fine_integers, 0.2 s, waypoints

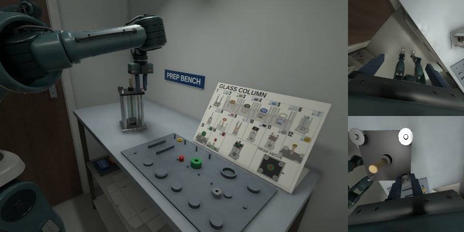R 503 -310 220, 0 0 -100, 76 -65 0, 24. L 393 137 338, 0 0 -100, 0 -100 0, 110. Base. Camera -299 -676 412, 91 22 -36, 25 -97 3
50329,-30953,21960,28514,13172,61,2406,39318,13739,33840,31414,18,1,11000,0,0,0

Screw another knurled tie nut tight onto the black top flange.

50333,-30953,21960,28507,13194,56,3506,39310,13740,33836,31414,18,1,11000,-10,-4,-2
